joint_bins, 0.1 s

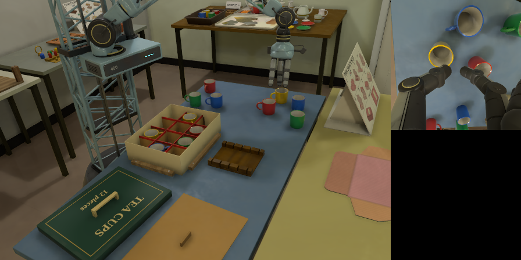R joints -44 54 -12 72 1 56 98, 735 464 125, 7 -14 -99, 48 -87 15, 16, tips 0 -21 176, 30 125 157, 0 18 178, -30 124 157. Torso joints 495. Base. Camera 1525 -778 767, -64 56 -52, 69 72 -8

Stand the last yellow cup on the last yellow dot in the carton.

127 129 127 126 127 129 129 26 128 128 128 128 128 128 128 128 128 128 128 128 128 128 128 128
